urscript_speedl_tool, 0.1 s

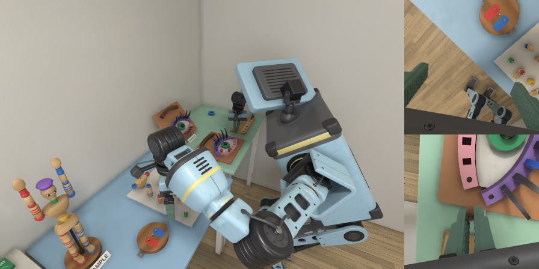R 212 662 1136, 0 100 1, -100 0 3, 8. L -94 495 430, -1 100 0, -9 0 100, 110. Base. Camera 1492, 0 53 85, 100 1 0

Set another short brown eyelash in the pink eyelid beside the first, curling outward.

speedl(in_tool([0.209, 0.112, 0.014, 0.03, 0.01, -1.73]), a=5) # right
rq_move(255) # right
speedl(in_tool([0.000, 0.000, 0.000, 0.00, 0.00, 0.00]), a=5) # left
rq_move(0) # left
set_base([0.000, 0.000, 0.00])
